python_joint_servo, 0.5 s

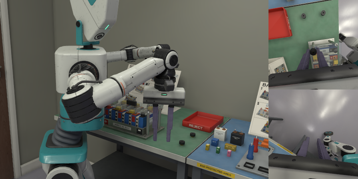R joints 105 95 -83 122 -79 109 -45, 299 -430 1026, 0 0 -100, -96 27 0, 32. L joints 93 31 -81 100 -86 100 25, 445 116 996, 0 0 -100, -71 -71 0, 27. Torso joints 359. Base. Camera 50 -1261 1399, 18 95 -24, 98 -17 3
right.servo_j([1.835, 1.655, -1.454, 2.138, -1.377, 1.899, -0.787])
right.gripper.move(0.032)
left.servo_j([1.619, 0.547, -1.405, 1.753, -1.492, 1.750, 0.429])
left.gripper.move(0.027)
torso.move(0.359)
base.move(0.000, 0.000, 0.000)

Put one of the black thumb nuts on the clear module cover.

left.servo_j([1.576, 0.555, -1.430, 1.769, -1.537, 1.709, 0.431])
left.gripper.move(0.000)
